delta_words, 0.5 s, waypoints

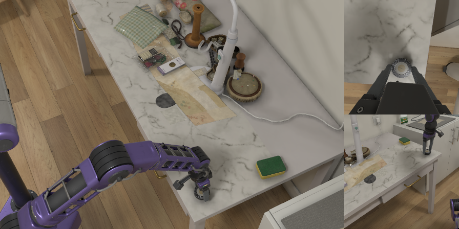R 116 1522 760, 12 99 6, 44 0 -90, 57. Camera 1556, 1 81 58, 100 -1 0

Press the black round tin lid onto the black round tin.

R down 5 close 10
